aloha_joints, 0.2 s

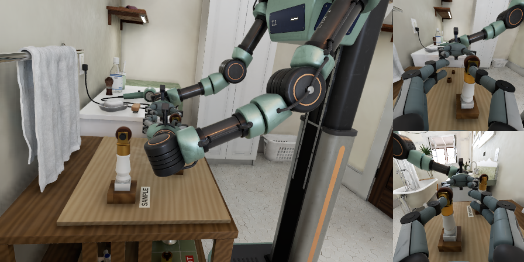R joints 19 -3 49 87 -90 -21, 481 25 182, -3 100 0, 100 3 -1, 43, tips 0 -30 144, 12 30 146, -12 30 146. L joints 21 9 46 96 -98 -23, 481 96 183, -3 -100 0, -100 3 0, 41, tips 0 28 144, 12 -30 147, -12 -30 147. Torso joints 849. Base. Camera 517 817 395, -17 -94 -30, -98 15 10
[0.363, 0.165, 0.804, 1.672, -1.714, -0.405, 0.33, 0.000, 0.028, 0.144, 0.012, -0.030, 0.147, -0.012, -0.030, 0.147, 0.338, -0.052, 0.858, 1.520, -1.568, -0.369, 0.34, 0.000, -0.030, 0.144, 0.012, 0.030, 0.146, -0.012, 0.030, 0.146, 0.849, 0.000, 0.000, 0.000]

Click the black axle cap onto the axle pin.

[0.347, 0.131, 0.838, 1.655, -1.680, -0.388, 0.36, 0.000, 0.033, 0.147, 0.012, -0.031, 0.147, -0.012, -0.031, 0.147, 0.341, -0.087, 0.852, 1.495, -1.536, -0.381, 0.36, 0.000, -0.032, 0.145, 0.012, 0.030, 0.146, -0.012, 0.030, 0.146, 0.849, 0.000, 0.000, 0.000]
